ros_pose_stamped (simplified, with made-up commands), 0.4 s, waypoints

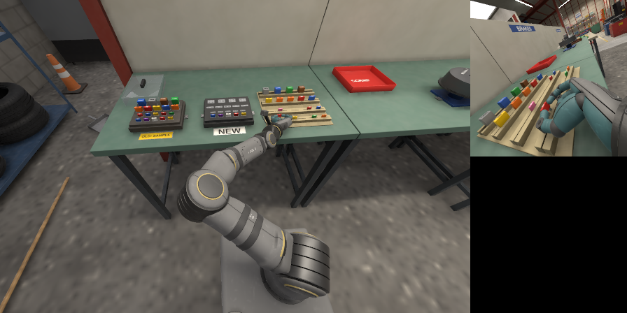R 597 -84 30, 95 0 -30, 0 -100 0, 8, tips 14 24 91, 15 51 92, 6 38 53. Base. Camera 15 153 506, 62 -5 -78, -8 -100 0
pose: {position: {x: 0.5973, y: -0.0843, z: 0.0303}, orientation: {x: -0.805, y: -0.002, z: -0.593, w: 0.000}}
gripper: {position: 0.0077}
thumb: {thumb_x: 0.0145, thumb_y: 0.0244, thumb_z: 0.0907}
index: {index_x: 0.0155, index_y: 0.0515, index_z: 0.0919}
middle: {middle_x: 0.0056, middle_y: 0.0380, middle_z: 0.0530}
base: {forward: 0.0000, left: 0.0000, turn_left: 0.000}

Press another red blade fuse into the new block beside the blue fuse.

pose: {position: {x: 0.5982, y: -0.0858, z: 0.0256}, orientation: {x: -0.805, y: -0.002, z: -0.593, w: 0.001}}
gripper: {position: 0.0000}
thumb: {thumb_x: 0.0143, thumb_y: 0.0323, thumb_z: 0.0868}
index: {index_x: 0.0169, index_y: 0.0427, index_z: 0.0876}
middle: {middle_x: 0.0055, middle_y: 0.0371, middle_z: 0.0529}
base: {forward: -0.0003, left: 0.0000, turn_left: 0.000}
